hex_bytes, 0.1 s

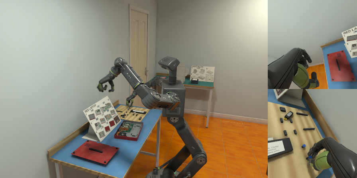R -51 835 2079, 1 100 1, -95 1 -30, 4, tips 15 36 124, 23 56 125, 6 55 125, -10 41 60, -21 40 55. L -184 372 1162, 1 100 -1, 100 -1 -2, 18, tips 17 -23 106, 17 -70 108, 6 -43 74, -10 -40 66, -22 -39 60. Base. Camera 877, 0 29 96, 100 0 0

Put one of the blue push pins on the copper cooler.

84F8247848018017D4FFF800800800800800800800800800800800800800800800800800800800800800CDB800800800800800800800800800800800800800800800800800800
